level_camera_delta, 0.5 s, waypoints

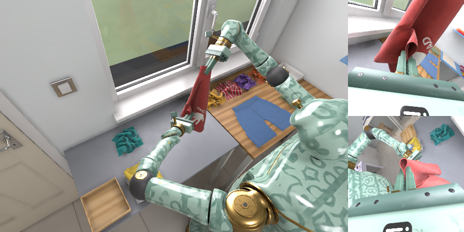R 171 538 675, -50 63 -59, -40 43 81, 3. L 128 788 621, 51 19 84, 85 -27 -46, 3. Base. Camera 1049, 4 79 61, 100 -5 0

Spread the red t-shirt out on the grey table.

R509502507503498505498 L484483492491513517498 B500500500
